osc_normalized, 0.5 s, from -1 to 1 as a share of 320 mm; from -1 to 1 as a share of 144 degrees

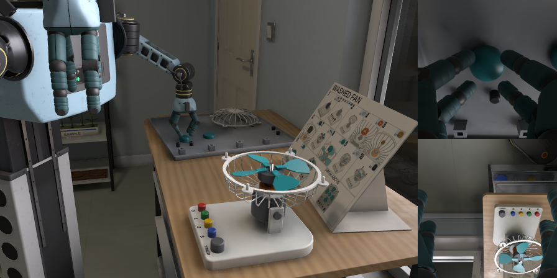R 342 -290 371, 0 0 -100, -57 82 0, 112, tips 19 -66 131, 19 66 131, -19 66 131, -19 -66 131. L 150 485 42, 0 0 -100, 78 63 0, 23, tips 18 20 131, 19 -20 131, -19 -20 131, -19 20 131. Base. Camera 673 -687 483, -32 88 -34, 94 34 1

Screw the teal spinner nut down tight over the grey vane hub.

[0.000, 0.000, 0.000, 0.000, 0.000, 0.000, -1.00, 0.000, 0.000, 0.000, 0.000, 0.000, 0.000, 0.000, 0.000, 0.000, 0.000, 0.000, 0.000, -0.001, -0.002, -0.018, 0.000, 0.000, 0.000, 0.34, 0.000, 0.005, 0.000, 0.000, -0.005, 0.000, 0.000, -0.004, 0.000, 0.000, 0.005, 0.000, 0.000, 0.000, 0.000]
